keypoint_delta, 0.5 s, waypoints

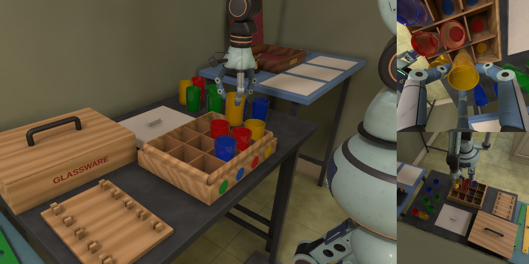R 119 318 841, 0 100 0, -4 0 100, 51, tips 0 -32 146, 29 17 146, -30 17 146. Base. Camera 482, 1 46 89, 100 -3 0

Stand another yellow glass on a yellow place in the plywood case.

R500553499499500514500500485t500517494i478487491m522487491 B500500500
